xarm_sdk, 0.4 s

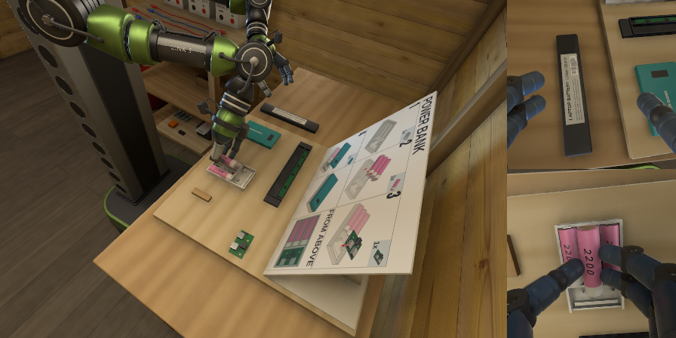R 457 -106 72, -10 0 -99, 0 100 0, 12, tips 0 -15 145, 12 14 146, -12 14 146. L 457 190 120, 69 -14 -71, -21 -98 0, 80, tips 0 49 145, 12 -48 146, -12 -48 147. Base. Camera 695 -467 555, -25 58 -77, 87 48 8
right.set_servo_cartesian([457.1, -105.9, 72.2, 179.8, -6.0, 179.9])
right.set_gripper_position(81)
right.move_thumb(0.0, -14.8, 145.3)
right.move_index(11.5, 14.3, 146.3)
right.move_middle(-11.5, 14.2, 146.3)
left.set_servo_cartesian([457.1, 189.9, 119.7, -179.9, -45.0, -12.0])
left.set_gripper_position(542)
left.move_thumb(0.0, 49.4, 145.4)
left.move_index(11.5, -48.1, 146.5)
left.move_middle(-11.5, -48.2, 146.8)
base.move(0.0, 0.0, 0.0)

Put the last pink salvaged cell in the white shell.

right.set_servo_cartesian([456.8, -105.9, 57.5, 179.8, -6.0, 180.0])
right.set_gripper_position(4)
right.move_thumb(0.0, -9.8, 143.6)
right.move_index(11.5, 9.7, 144.6)
right.move_middle(-11.5, 9.6, 144.6)
left.set_servo_cartesian([457.0, 190.0, 119.6, -179.9, -45.0, -12.0])
left.set_gripper_position(540)
left.move_thumb(0.0, 49.1, 145.4)
left.move_index(11.5, -48.2, 146.4)
left.move_middle(-11.5, -47.8, 146.8)
